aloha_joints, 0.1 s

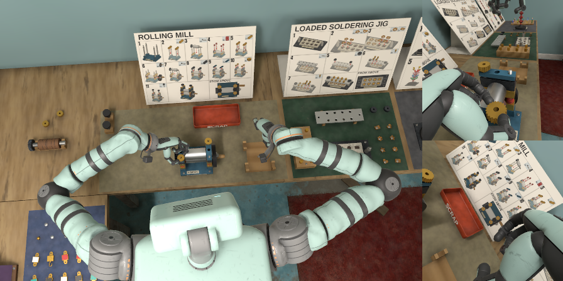R joints 50 83 -28 139 96 -88 75, 413 -219 210, -1 0 -100, 93 36 -1, 23, tips 13 15 90, 13 64 92, 5 37 62. L joints 50 54 -43 118 115 -66 36, 378 46 139, -51 -39 -77, -60 80 -1, 11, tips 20 -22 92, 15 -54 90, 5 -37 54. Torso joints 226. Base. Camera 19 -16 1364, 32 -3 -95, -8 -100 1
[0.871, 0.940, -0.750, 2.055, 2.007, -1.149, 0.627, 0.13, 0.020, -0.022, 0.092, 0.015, -0.054, 0.090, 0.005, -0.037, 0.054, 0.880, 1.442, -0.484, 2.429, 1.684, -1.543, 1.308, 0.28, 0.013, 0.015, 0.090, 0.013, 0.064, 0.092, 0.005, 0.037, 0.062, 0.226, 0.000, 0.000, 0.000]

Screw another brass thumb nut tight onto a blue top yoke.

[0.920, 0.898, -0.769, 1.964, 2.177, -1.269, 0.479, 0.00, 0.017, -0.045, 0.078, 0.019, -0.034, 0.079, 0.005, -0.038, 0.053, 0.882, 1.441, -0.486, 2.429, 1.684, -1.545, 1.311, 0.28, 0.014, 0.015, 0.090, 0.014, 0.064, 0.092, 0.005, 0.037, 0.061, 0.226, 0.000, 0.000, 0.000]
